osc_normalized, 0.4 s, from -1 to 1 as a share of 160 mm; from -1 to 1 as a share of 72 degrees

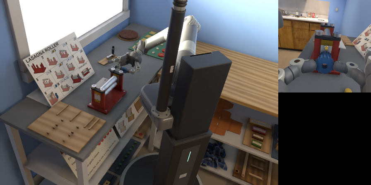R 442 150 969, -66 74 -14, 74 67 5, 32, tips 0 -29 158, 30 101 174, 0 27 160, -30 95 177. Base. Camera -829 659 1870, 71 -35 -62, -39 -92 8

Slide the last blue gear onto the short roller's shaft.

[-0.137, 0.187, 0.040, 0.021, 0.090, -0.015, 0.78, 0.000, 0.000, 0.000, 0.000, 0.000, 0.000, 0.000, 0.000, 0.000, 0.000, 0.000, 0.000, 0.000, 0.000, 0.000]
